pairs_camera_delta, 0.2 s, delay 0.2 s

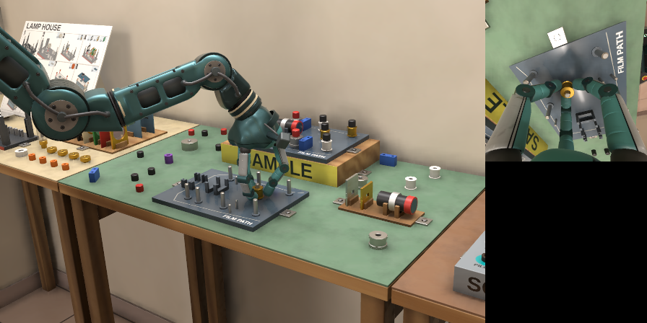R 29 53 1158, 6 94 34, -100 7 -1, 20, tips 0 -17 152, 18 10 152, -15 8 152. Base. Camera 480, -6 -94 -35

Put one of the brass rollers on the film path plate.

position x=-19 y=-29 z=+13 rotation rx=+0.1 ry=+1.2 rz=+0.5 grip=+19 thumb thumb_x=+0 thumb_y=-10 thumb_z=+0 index index_x=+7 index_y=+4 index_z=+0 middle middle_x=-8 middle_y=+5 middle_z=+0
